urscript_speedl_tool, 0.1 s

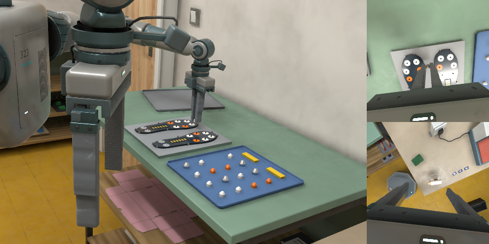R -86 274 471, 0 100 0, -5 0 -100, 128. L 85 534 1456, -1 100 0, 53 0 -85, 15. Base. Camera 595, 2 36 93, 100 -7 0

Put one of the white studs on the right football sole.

speedl(in_tool([-0.001, -0.004, -0.002, 0.00, 0.00, 0.00]), a=5) # right
rq_move(0) # right
speedl(in_tool([0.008, -0.041, 0.013, 0.00, 0.00, 0.00]), a=5) # left
rq_move(254) # left
set_base([0.000, 0.000, 0.00])
